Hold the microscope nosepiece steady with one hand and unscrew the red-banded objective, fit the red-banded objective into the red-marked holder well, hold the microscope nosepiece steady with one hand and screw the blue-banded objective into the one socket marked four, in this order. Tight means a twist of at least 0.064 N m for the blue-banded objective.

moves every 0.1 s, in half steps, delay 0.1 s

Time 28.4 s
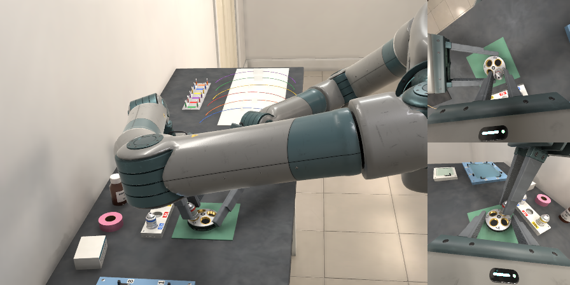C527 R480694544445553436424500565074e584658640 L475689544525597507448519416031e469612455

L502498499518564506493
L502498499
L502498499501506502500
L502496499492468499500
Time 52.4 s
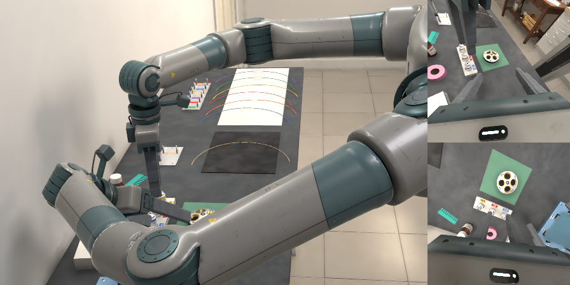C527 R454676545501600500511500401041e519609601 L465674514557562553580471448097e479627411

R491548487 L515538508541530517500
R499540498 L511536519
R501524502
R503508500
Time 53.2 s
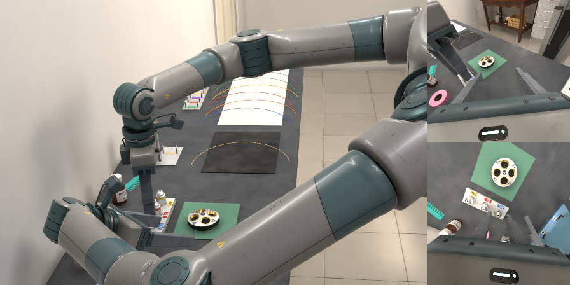C527 R451685541500600500515500401041e517613595 L467681514563553557567500426097e482637412

L503498503
R503498503 L504498505
R504498505 L504498507
hold
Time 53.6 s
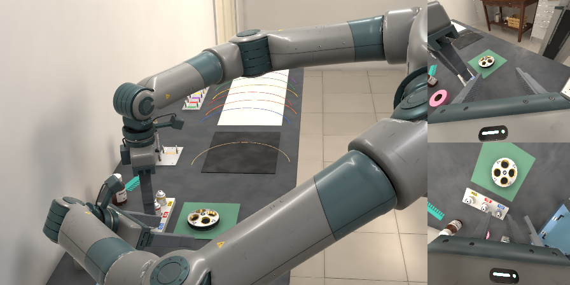C527 R451685541500600500515500401041e517613595 L467681514563553557567500426097e482637412

R504498505
hold
hold
hold
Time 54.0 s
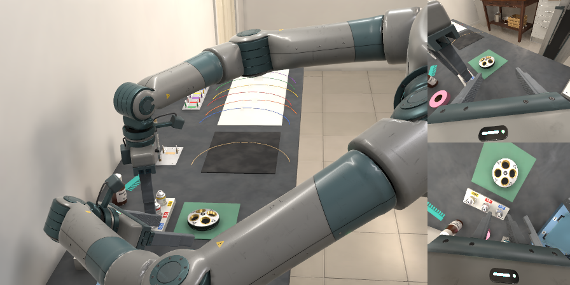C527 R451685541500600500515500401041e517613596 L467681515563553557567500426097e481637413

R503508500
R501518502500500500495
R501528502
R501532502500500500494
R501532502500500500495
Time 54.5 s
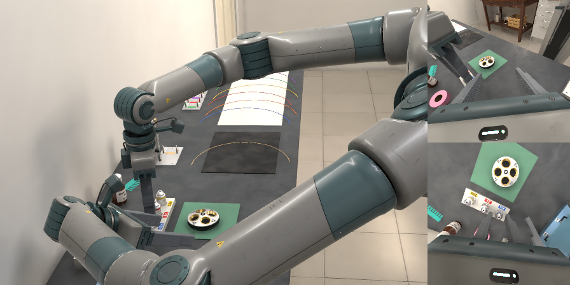C527 R451688541500600500515500401034e517615595 L467681515563553557567500426097e481637413

R503528500
R503518500
hold
hold
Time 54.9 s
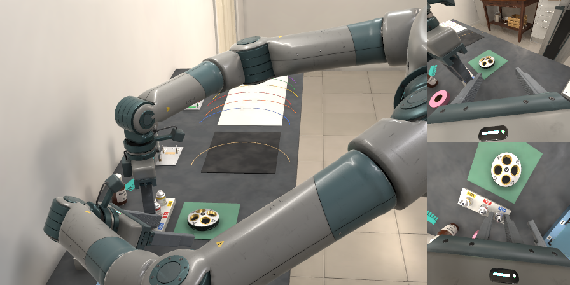C527 R451693541500600500515500401031e518618594 L467681515563553557567500426097e481637413

hold
R504498502498498501494
hold
R503498503500500500494
hold
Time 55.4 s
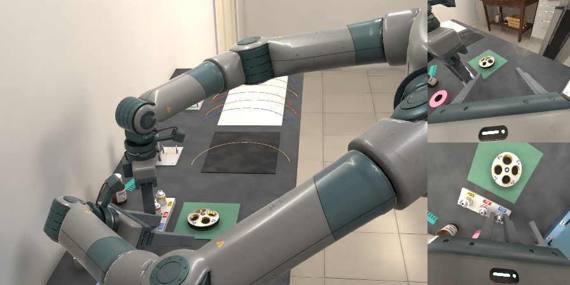C527 R451693541500600500516500401025e518618595 L467681515563553557567500426097e481637413

R501498502500500500494
hold
hold
hold
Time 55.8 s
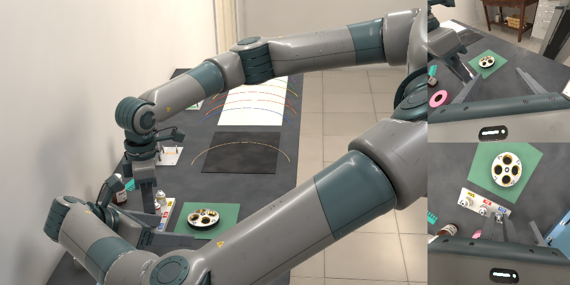C527 R451693541500600500516500401022e518618595 L467681515563553557567500426097e481637413

R503476500
R504452502
R514418504500494503500
R532404507500486506500
